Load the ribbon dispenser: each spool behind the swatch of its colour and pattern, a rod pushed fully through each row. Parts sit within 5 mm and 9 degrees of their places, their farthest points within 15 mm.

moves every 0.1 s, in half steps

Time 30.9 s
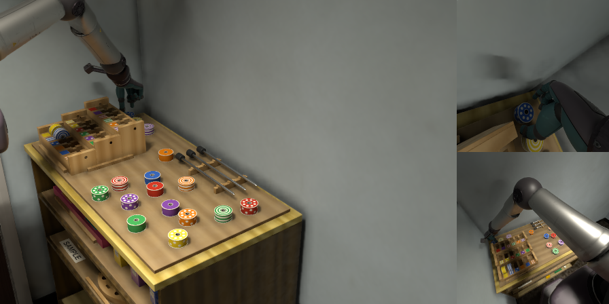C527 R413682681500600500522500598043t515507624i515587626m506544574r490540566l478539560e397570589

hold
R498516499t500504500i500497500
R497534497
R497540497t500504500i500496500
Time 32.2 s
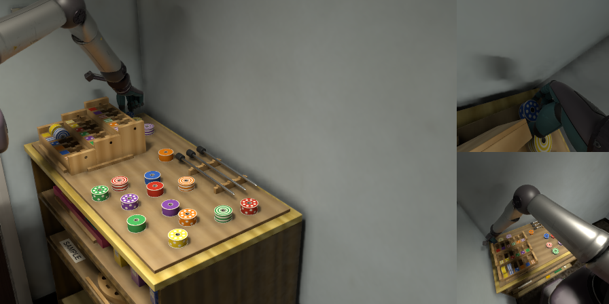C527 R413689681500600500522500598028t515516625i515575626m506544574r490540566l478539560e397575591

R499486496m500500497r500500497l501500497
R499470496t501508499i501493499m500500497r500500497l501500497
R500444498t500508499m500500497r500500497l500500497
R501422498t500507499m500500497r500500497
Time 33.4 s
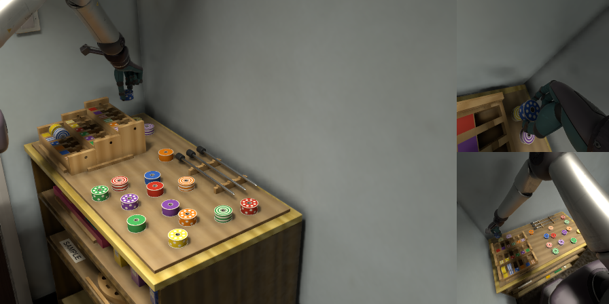C527 R417661662500600500521500598027t515517624i515574626m506544565r490541559l478540553e401547575

R531468357500496500500
R530474355500496500500
R530478355498496500500
R530482355498496500500
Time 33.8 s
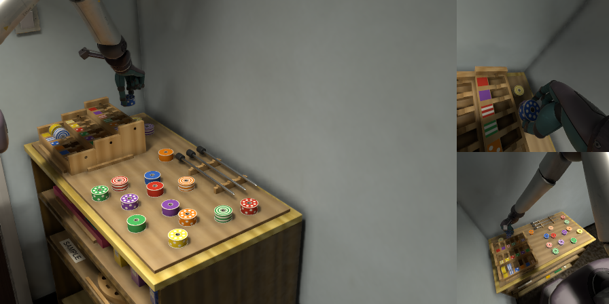C527 R422657639501600500519500598027t515517624i515574626m506544565r490541559l478540553e408538557

R532484354498496500500
R532488354500496502500
R532494354500494502500
R530500355
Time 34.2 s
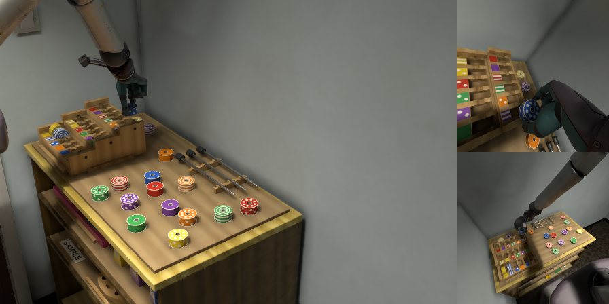C527 R428655616500600500516500599027t515517624i515574626m506544565r490541559l478540553e415536535

R530508361500496500500
R527518368500496500500
R525532383
R521548400
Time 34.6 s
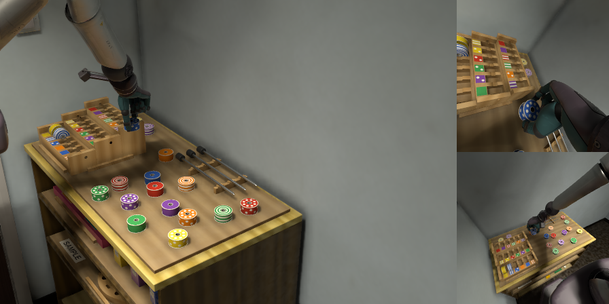C527 R432658595500600500514500599027t515517624i515574626m506544565r490541559l478540553e420540512

R515566428500498500500
R507580455
R503588479
R500590490
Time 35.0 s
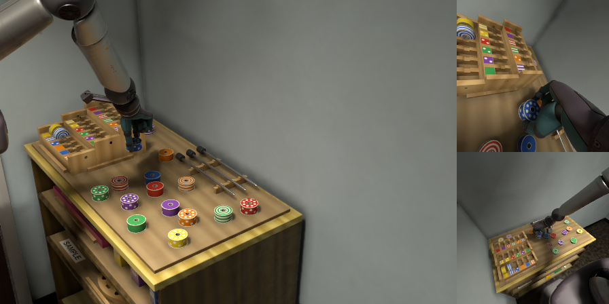C527 R434671588500600500514500599027t515517624i515574626m506544565r490541559l478540553e424549505

R499584496
R498576499
R500564498
R498554499
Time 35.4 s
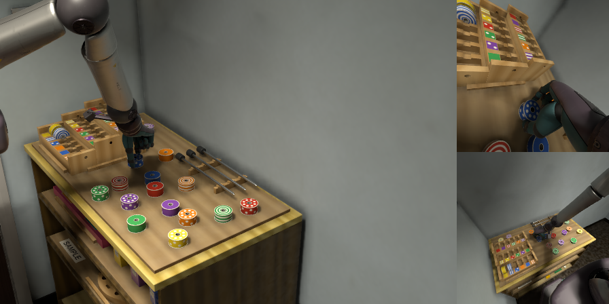C527 R434683588500600500514500599027t515517624i515574626m506544565r490541559l478540553e429558510

R498542499
R498532499
R498520500
hold
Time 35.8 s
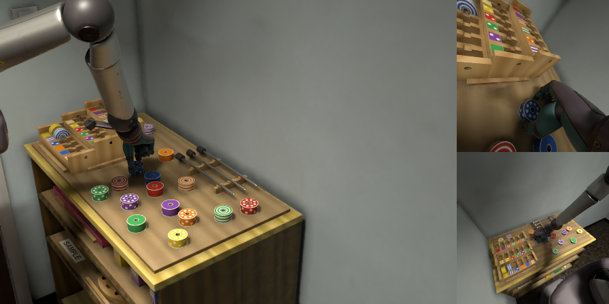C527 R434688588500600500514500599027t515517624i515574626m506544565r490541559l478540553e431562513

hold
hold
R500498498
hold
hold
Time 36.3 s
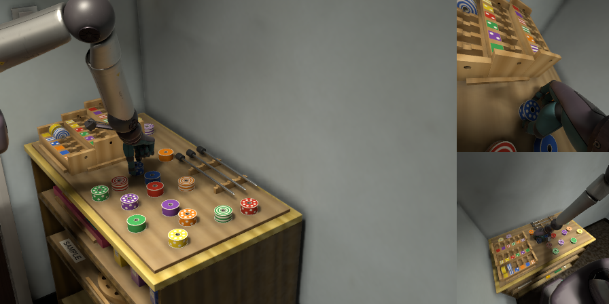C527 R434689588500600500514500599027t515517624i515574626m506544565r490541559l478540553e431562513

Rt500505499i500494499r500501500
R498496500t500502500i500498500
Rt500499500i500501500r500499500
R498492500t500497500i500503500r500499500
R498482499500500498500t500495500i500505500
